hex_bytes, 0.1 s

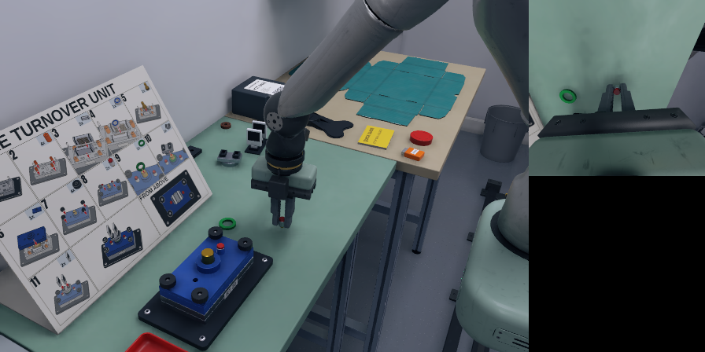R 42 577 739, 0 100 0, 95 0 -32, 13. Base. Camera 1467, 1 54 84, 100 -1 0

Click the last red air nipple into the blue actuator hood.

76C7C9733800800800FED800800800
